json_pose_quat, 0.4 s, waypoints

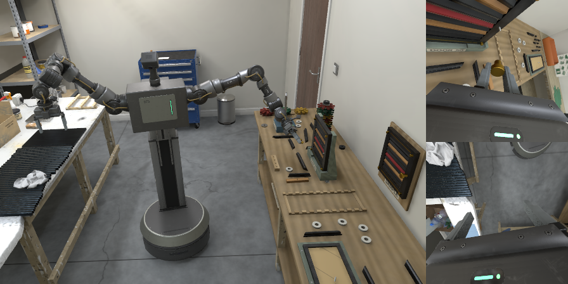R 379 -537 1278, 0 0 -100, 0 100 0, 110. L 377 823 996, 73 36 -58, 67 -54 52, 26. Base. Camera 1985 33 2001, -86 13 -49, 18 98 -5
{"right": {"position": [0.379, -0.537, 1.278], "rotation": [0.000, 0.000, -1.000, 0.000], "gripper": 0.110}, "left": {"position": [0.377, 0.823, 0.996], "rotation": [0.053, 0.749, 0.478, 0.456], "gripper": 0.026}, "base": [0.000, 0.000, 0.000]}

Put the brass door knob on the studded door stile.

{"right": {"position": [0.378, -0.537, 1.279]}, "left": {"position": [0.401, 0.828, 1.021], "rotation": [0.140, 0.491, 0.651, 0.562], "gripper": 0.000}}
